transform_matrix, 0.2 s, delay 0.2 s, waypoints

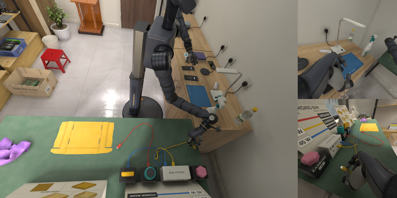R 425 -522 58, 18 -62 -76, -96 -29 1, 2, tips 19 33 107, 19 56 109, 7 45 62, -10 43 55, -22 42 51. L 327 180 160, -9 -76 -64, -99 11 0, 13, tips 18 -27 106, 17 -67 108, 6 -44 74, -10 -40 66, -21 -39 60. Base. Camera 86 -864 917, -3 59 -81, 96 23 13
right matrix: 0.222 -0.958 0.180 0.425 -0.729 -0.286 -0.622 -0.522 0.647 0.007 -0.762 0.058; gripper: 0.002; thumb: 0.019 0.033 0.107; index: 0.019 0.056 0.109; middle: 0.007 0.045 0.062; ring: -0.010 0.043 0.055; little: -0.022 0.042 0.051
left matrix: -0.072 -0.994 -0.085 0.327 -0.637 0.112 -0.763 0.180 0.768 0.000 -0.641 0.160; gripper: 0.013; thumb: 0.018 -0.027 0.106; index: 0.017 -0.067 0.108; middle: 0.006 -0.044 0.074; ring: -0.010 -0.040 0.066; little: -0.021 -0.039 0.060
base: 0.000 0.000 0.000

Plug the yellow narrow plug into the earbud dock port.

right matrix: 0.222 -0.958 0.181 0.425 -0.729 -0.287 -0.621 -0.522 0.647 0.006 -0.762 0.058; gripper: 0.000; thumb: 0.020 0.044 0.101; index: 0.021 0.046 0.103; middle: 0.007 0.044 0.063; ring: -0.010 0.044 0.055
left matrix: -0.070 -0.994 -0.083 0.327 -0.637 0.109 -0.763 0.180 0.768 -0.001 -0.641 0.160; gripper: 0.014; thumb: 0.018 -0.026 0.107; index: 0.017 -0.067 0.107; middle: 0.006 -0.044 0.075; ring: -0.010 -0.041 0.065; little: -0.021 -0.039 0.059
base: 0.001 0.000 0.000
